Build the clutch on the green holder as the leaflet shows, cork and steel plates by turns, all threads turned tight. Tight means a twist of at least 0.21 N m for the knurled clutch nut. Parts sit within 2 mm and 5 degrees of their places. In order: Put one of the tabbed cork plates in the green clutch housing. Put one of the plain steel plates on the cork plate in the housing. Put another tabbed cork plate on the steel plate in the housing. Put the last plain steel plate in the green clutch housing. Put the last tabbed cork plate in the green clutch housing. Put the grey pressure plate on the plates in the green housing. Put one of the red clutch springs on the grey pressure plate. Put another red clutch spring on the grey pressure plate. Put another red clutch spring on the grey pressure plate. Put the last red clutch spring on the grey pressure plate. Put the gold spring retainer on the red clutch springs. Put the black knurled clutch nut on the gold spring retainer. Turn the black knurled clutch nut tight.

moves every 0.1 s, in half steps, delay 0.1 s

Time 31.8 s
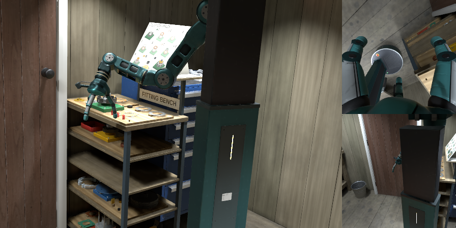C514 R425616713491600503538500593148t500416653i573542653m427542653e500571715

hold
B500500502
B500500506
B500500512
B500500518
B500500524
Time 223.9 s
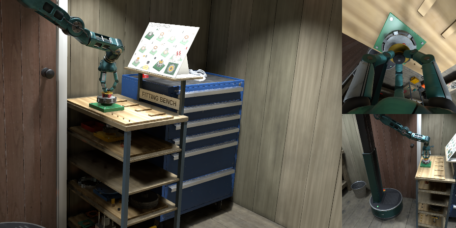C514 R422605811500600500570500429025t500480653i518511654m482511653e386525760

R499500498500570500500t500518491i477487485m523487486
R499498498500586497500t500520490i475486484m525486484
R499500498499606498500
R499498498502608499500
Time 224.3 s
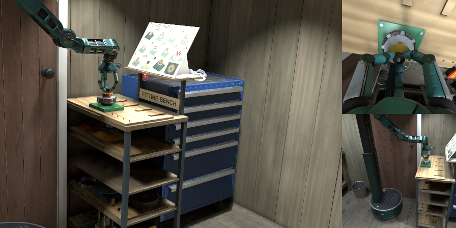C514 R422606811500600499529499404023t500480651i517510651m483510651e377539753

R498498501502596499500
R498498501502576499500
R498498501500558500500
R498498501500536500500
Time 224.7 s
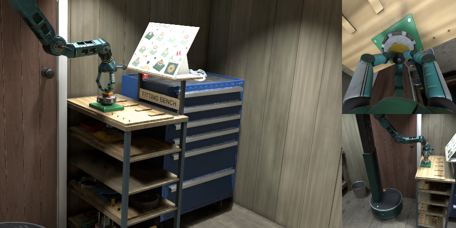C514 R422606811500600500464500407023t500480651i517510652m483510651e368547749

R500500500500518500500
hold
hold
R500500500499494498500t500514494i482489490m518489490
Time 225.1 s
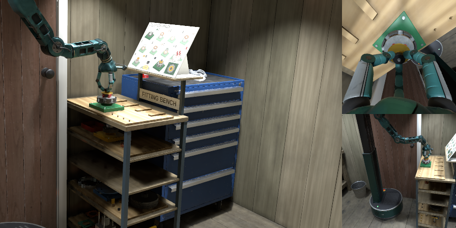C514 R422606811500600501450500414023t500481651i517510652m483510651e366547749

R500500500499480498500t500504499i494497498m506497498
R499500498498444501500t500499500i501500500m499500500
R499500498498410501500t500499500
R500502500500388500500t500499499i501501499m499501499
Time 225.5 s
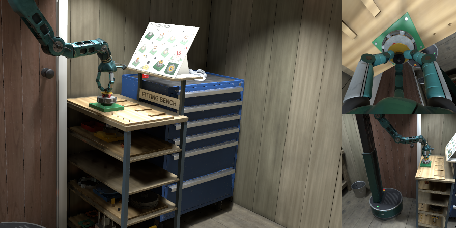C514 R422605811500600500466500406025t500479652i518511652m482510652e368546750

R501500502501380502500t500499499i501501499m498501500
R501498502501398502500t500497499i503502500m496502500
R501496502501426502500
R500500500500446500500t500498500i503502500
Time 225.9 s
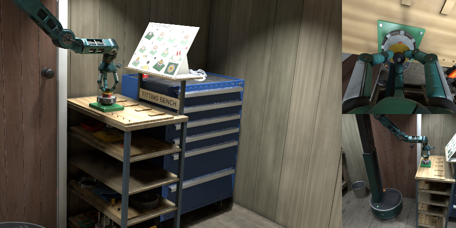C514 R422606811500600500543500410030t500476651i521512652m480512651e379536754

R500500500500450500500t500498501m498501501
R500500500500460500500i502501500
R500498500500478500500m498501501
Rt500499500
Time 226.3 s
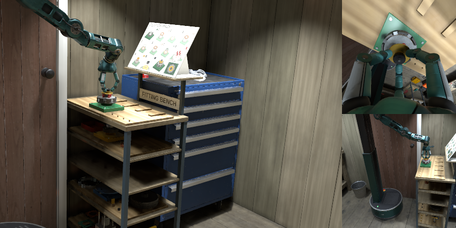C514 R422606811500600500572500430037t500473652i523514652m477513652e387524760

hold
Ri500500501
Rt500504501i497498501m505497500
Rt500510500i492495500m509495500
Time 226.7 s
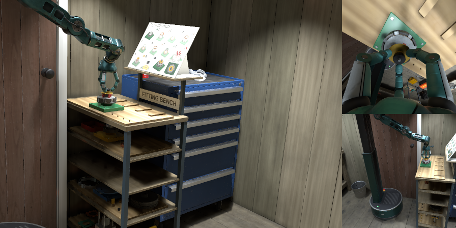C514 R422606811500600500574500432038t500472652i524514652m476514653e387523761

R502500499500504500500t500511500i490494500m510494500
R502500499500510500500t500505498i492496497m507496497
R502500499500524500500t500511494i484491491m516491490
R500502500500546500500t500519489i475486483m525485482
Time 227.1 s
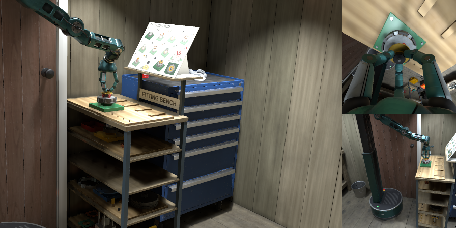C514 R422605811500600500572500430026t500479653i519511654m481511654e386525760

R500500500500564500500t500516492i480488488m520488488
R500498500500576500500t500516492i480488488m520488488
R500498500500594500500t500518491i478487486m523487486
R500498500500610500500t500520489i475486483m525485483
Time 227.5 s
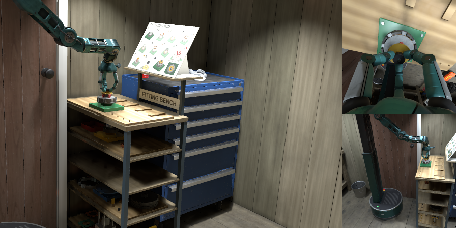C514 R422606811500600499538499408023t500480652i517510652m483510652e378537754

R498498501502606499500i476486484
R498498501502588499500
R498500501502566499500
R501500502500548497500m523486485
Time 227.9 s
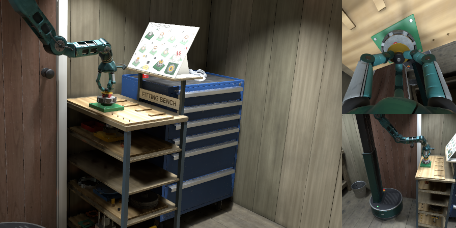C514 R422606811499600500470500405023t500479652i517510651m484509651e368546750

R501498502499528498500m524485484
hold
hold
R500500500
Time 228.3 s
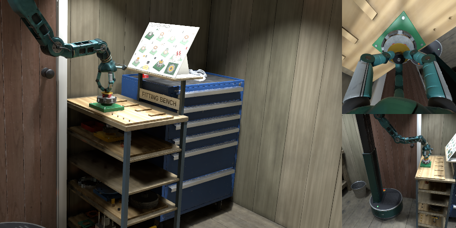C514 R422606811500600500450500414023t500480651i517510651m483510651e366547750

Rt500515493i481488489m519488489
R500498500t500505498i493496497m507496497
Rt500499500i501500500m499500500
Rt500499500
Rt500498500i501501500m499501500
Rt500498500i501501500m499501500
Rt500494500i505503500m495503500
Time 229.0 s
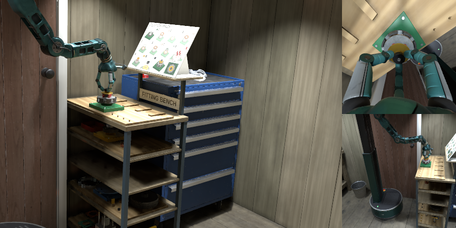C514 R422605811500600500449500414027t500478652i519511652m481511652e366547750

Rt500488500i510506500m489507500
Ri510506500
hold
Rt500497500
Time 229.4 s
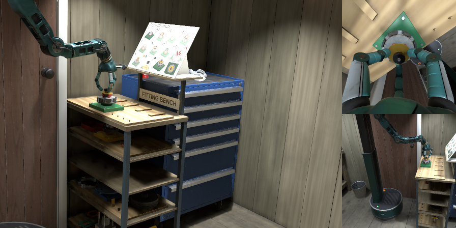C514 R422605811500600500449500414048t500467652i527516652m472516652e366547750

Rt500499501
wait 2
R500496500502500499500
R497472497511500491500
R492446491523500480500
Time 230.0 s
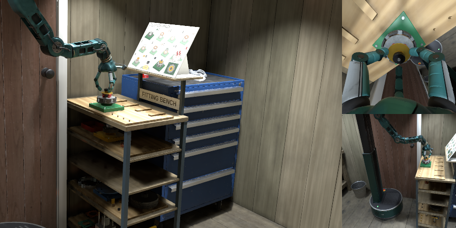C514 R422605811501600500449500414054t500464653i531518652m469518652e366548749

R479434479533500468500
R470432468542500460500
R464432462547500457500
R466434464549500455500
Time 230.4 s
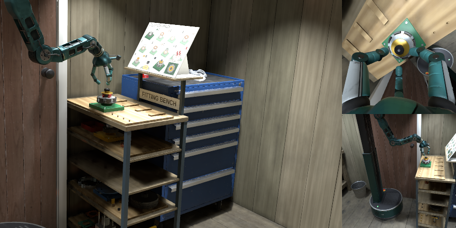C514 R419593808521595521452529417054t500465653i531518652m469518652e353557736

R471442470544500459500
R476450473538500464500
R482460479529500472500
R487472485521500479500
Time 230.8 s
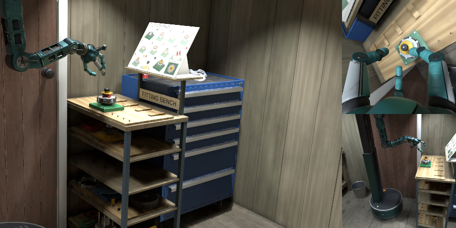C514 R414580802545575548466565431054t500465653i531518652m469518652e335563719

R495482491512502487500
R498492494506502495500
hold
hold
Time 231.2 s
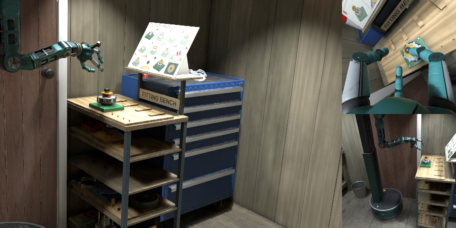C514 R412575800553565555473574439054t500465653i531518652m469518652e329563713

hold
R505510506489486502500t500505500i497498501m504498501
R512522511477472504500
R519528515470462505500t500505500i496498500m504498500
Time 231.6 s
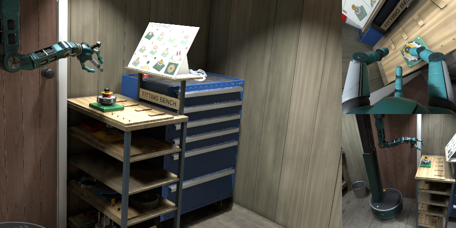C514 R412576801551566555474573436052t500466653i530517652m470517652e330563714

R520532520466458506500t500503499i497498499m503498499
R520532520463456506500t500508497i490494496m511494496
R519532518461454507500t500502499i498499499m502499499
R519532518461454507500t500505499i494497498m506496498
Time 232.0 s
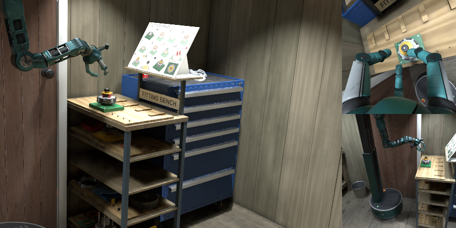C514 R415583804533580550494555416039t500472651i525514651m476514652e343562723

R519532518464456507500t500497502i503502502m496502502
R519534518464456507500
R517534520461456507500
R518534521461456507500
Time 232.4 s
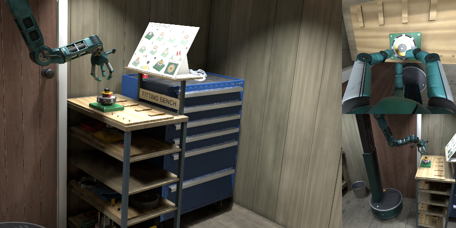C514 R419590807515593534520531407037t500473652i523514652m477513652e360555735

R517534520463456506500t500499500
R514534517468460506500
R509538513473466505500
R505540506479476503500
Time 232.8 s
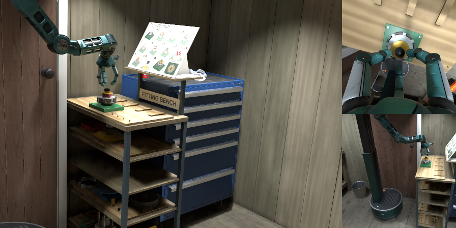C514 R422598811503599512548509413040t500471653i525514652m475514653e376542749

R500536503484484503500
R497526500491490502500
R499512498
hold
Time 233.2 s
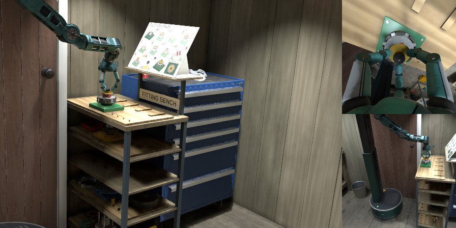C514 R422605812500600500559500420040t500471652i525514652m475514653e383531757

hold
hold
Rt500506500i496497500m505497500
R500502500500502500500t500511500i491495500m510494500
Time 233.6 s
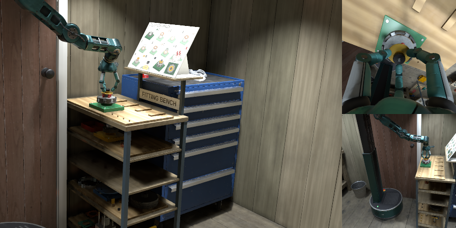C514 R422605811500600500560500420040t500471652i525514652m475514653e383531757

R500500500500506500500t500512500i490494500m511494500
R500500500500516500500t500503499i496498499m504498498
R500500500500540500500t500507495i490494494m511493493
R500500500500564500500t500513492i483490489m519489488
